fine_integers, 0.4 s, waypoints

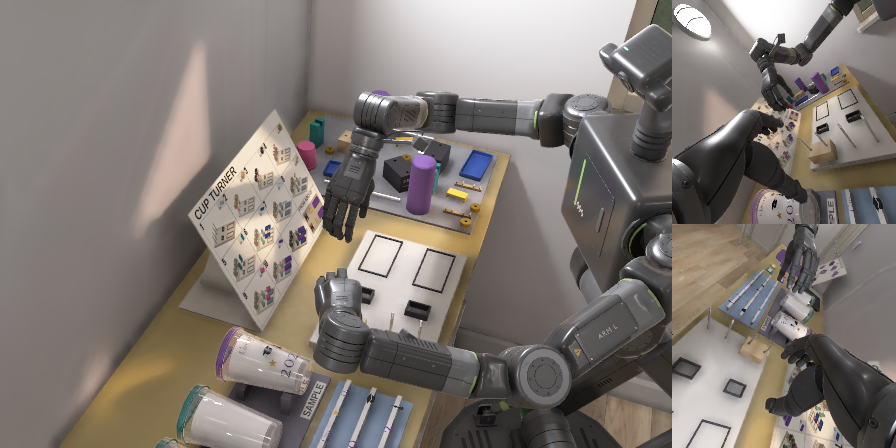R 522 -78 1017, 0 0 -100, 51 86 0, 66, tips 15 6 125, 21 87 126, 4 88 126, -13 88 122, -27 90 109. L 570 180 1024, -3 -45 -89, 11 89 -45, 96, tips 15 12 123, 21 -106 124, 4 -106 125, -13 -107 122, -28 -104 102. Base. Camera 740 1152 2029, -11 -77 -63, -99 10 6
52244,-7759,101701,-8361,-30263,58,6648,1549,616,12478,2144,8737,12586,395,8790,12584,-1269,8817,12171,-2735,9013,10887,56996,17972,102413,-1861,-30484,7223,9600,1505,1202,12308,2108,-10568,12423,398,-10621,12530,-1253,-10691,12154,-2814,-10438,10222,0,0,0

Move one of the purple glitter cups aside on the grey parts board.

52262,-7660,101684,-8394,-30246,103,7671,1448,-189,12478,2194,9541,12587,445,9390,12584,-1219,6817,11471,-2585,7763,10987,57048,18059,102402,-1862,-30467,7270,9600,1505,1200,12308,2108,-10565,12424,398,-10619,12530,-1253,-10690,12154,-2813,-10437,10222,-6,-7,-4
